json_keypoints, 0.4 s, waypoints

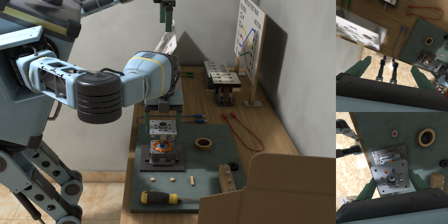R 417 -290 140, 1 1 -100, 99 -14 0, 83. L 482 46 375, 0 0 -100, 0 -100 0, 110. Base. Camera 232 -1248 734, 18 86 -48, 98 -19 3
{"right": {"points": [416.3, -291.5, 260.4, 366.1, -283.2, 140.2, 467.8, -297.7, 140.7]}, "left": {"points": [481.5, 46.3, 495.2, 481.7, -18.8, 375.2, 481.7, 111.2, 375.1]}, "base": [0.0, 0.0, 0.000]}

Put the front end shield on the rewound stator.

{"right": {"points": [416.1, -290.9, 217.7, 370.8, -283.0, 97.5, 462.6, -296.4, 97.8]}, "left": {"points": [481.7, 46.2, 495.4, 481.9, -18.9, 375.5, 481.9, 111.1, 375.4]}}
